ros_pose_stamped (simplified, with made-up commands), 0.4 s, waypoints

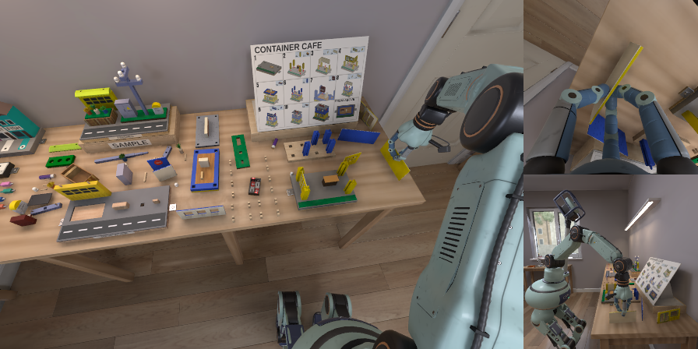R 544 -239 824, 0 1 -100, -23 97 1, 1, tips 0 -11 146, 6 4 146, -6 5 145. Base. Camera 45 213 1448, 54 2 -84, 4 -100 0
pose: {position: {x: 0.5440, y: -0.2391, z: 0.8240}, orientation: {x: 0.114, y: -0.993, z: -0.003, w: 0.001}}
gripper: {position: 0.0011}
thumb: {thumb_x: 0.0000, thumb_y: -0.0108, thumb_z: 0.1462}
index: {index_x: 0.0056, index_y: 0.0043, index_z: 0.1459}
middle: {middle_x: -0.0063, middle_y: 0.0047, middle_z: 0.1452}
base: {forward: 0.0000, left: 0.0000, turn_left: 0.000}

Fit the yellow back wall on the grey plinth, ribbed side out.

pose: {position: {x: 0.5421, y: -0.2297, z: 0.9132}, orientation: {x: 0.085, y: -0.996, z: -0.002, w: -0.001}}
gripper: {position: 0.0000}
thumb: {thumb_x: 0.0000, thumb_y: -0.0012, thumb_z: 0.1410}
index: {index_x: -0.0045, index_y: -0.0031, index_z: 0.1389}
middle: {middle_x: 0.0033, middle_y: -0.0020, middle_z: 0.1392}
